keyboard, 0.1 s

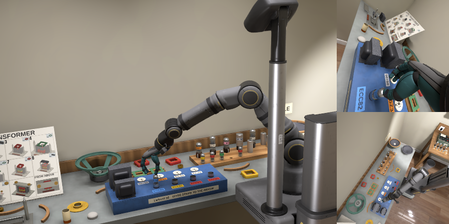R -106 673 1474, 1 100 -1, -90 1 44, 30, tips 12 19 104, 18 61 105, 3 62 106. Base. Camera 793, -2 28 96, 100 5 0

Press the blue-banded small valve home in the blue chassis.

> r10 z16 thumb 0 -2 0
